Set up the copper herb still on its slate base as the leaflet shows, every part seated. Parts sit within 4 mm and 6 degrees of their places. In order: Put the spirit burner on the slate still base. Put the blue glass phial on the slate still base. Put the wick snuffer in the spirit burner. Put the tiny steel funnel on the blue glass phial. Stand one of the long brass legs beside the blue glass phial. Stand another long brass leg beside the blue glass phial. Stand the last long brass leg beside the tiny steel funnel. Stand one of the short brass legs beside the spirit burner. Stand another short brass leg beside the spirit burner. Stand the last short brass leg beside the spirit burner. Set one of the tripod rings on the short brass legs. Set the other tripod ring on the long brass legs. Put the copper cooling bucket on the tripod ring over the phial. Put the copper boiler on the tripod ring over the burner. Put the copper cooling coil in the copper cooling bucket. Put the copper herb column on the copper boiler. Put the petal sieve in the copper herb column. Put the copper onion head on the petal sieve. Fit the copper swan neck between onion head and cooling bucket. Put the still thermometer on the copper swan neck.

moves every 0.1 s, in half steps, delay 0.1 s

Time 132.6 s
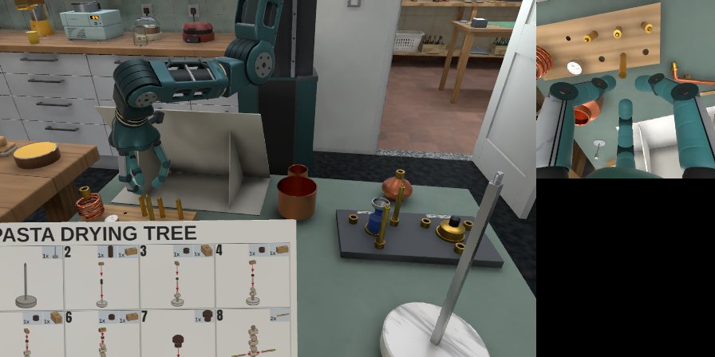C531 R431601410500600500567500426027t500478653i519511652m481511652e489544445

hold
hold
hold
R500512500
R502526500
R502538500500498498500
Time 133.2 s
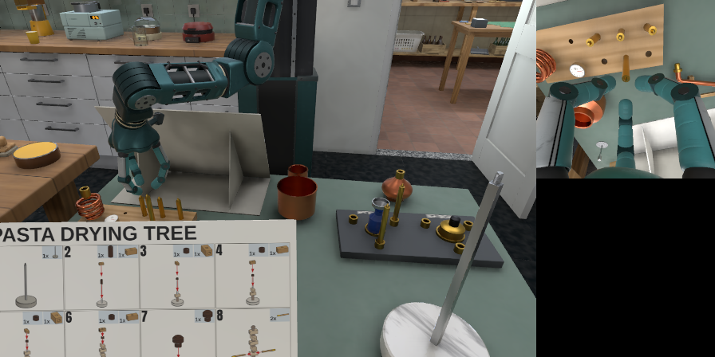C531 R431604411500600500567500425027t500478653i519511652m481511652e489544444

R502542500t500503500i499499500m502499500
R500536500t500504499i496498499m504498499
R500528500t500512495i486492493m514492493
R500516500t500502500i499499500m501499500
Rt500497501i503501502m497502502
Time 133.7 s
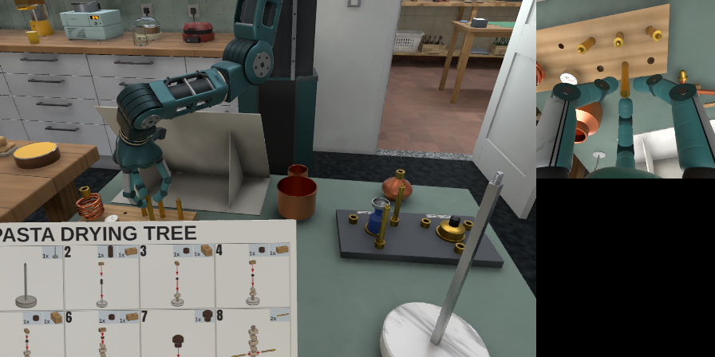C531 R431612411500600500567500426011t500485650i512507649m489507649e489544444

Rt500494503i507504504m493504504
Rt500500501i501501502m499501502
Rt500504500i497498500m504498500
Rt500505500
Rt500505500i495497500m505497500
